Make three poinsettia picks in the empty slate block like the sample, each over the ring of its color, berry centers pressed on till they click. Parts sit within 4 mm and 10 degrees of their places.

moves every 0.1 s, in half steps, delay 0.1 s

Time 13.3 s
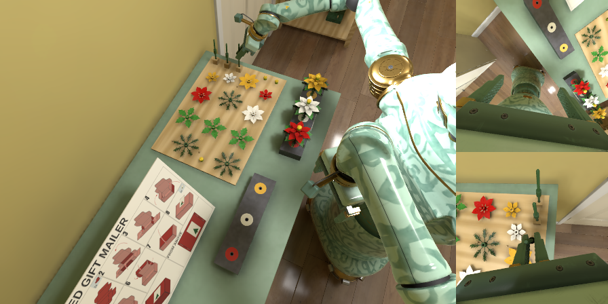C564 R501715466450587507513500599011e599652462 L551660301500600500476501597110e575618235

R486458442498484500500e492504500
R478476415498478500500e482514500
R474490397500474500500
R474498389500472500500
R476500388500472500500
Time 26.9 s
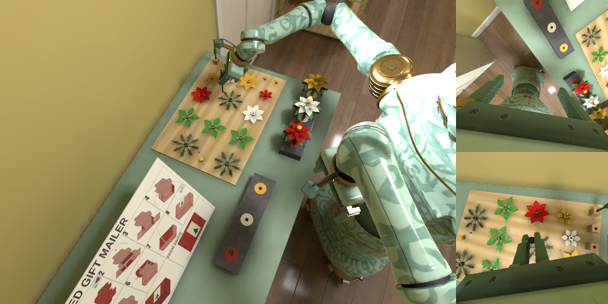C564 R485708427450586504506499600012e577660457 L551660301500600500476501597110e575618235

R505502391500466500500e462506484
R507502390500466500500e459504480
R509500390500466500500
R513502389500466498500
R515502388498466498500
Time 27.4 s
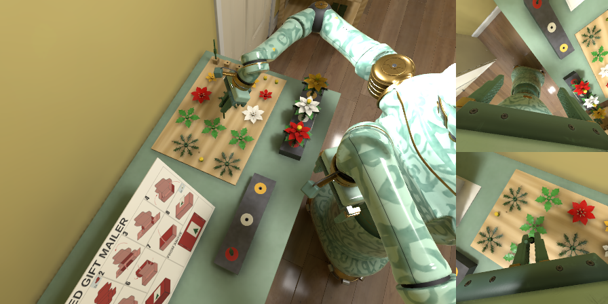C564 R487709393452587486471499596012e567662452 L551660301500600500476501597110e575618235

R516502390498466500500
R520500392500466500500
R522500393500466500500e451506459
R524502391498466500500
R527504394498468500500
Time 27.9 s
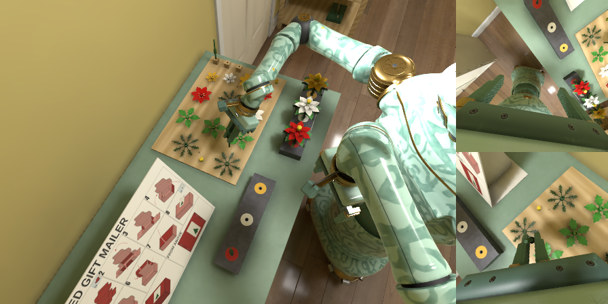C564 R492710364459587472442500582012e553665442 L551660301500600500476501597110e575618235

R529504394500468500500
R531502395500468500500
R533502395500468500500
R535504396500468500500
R538504398498468500500
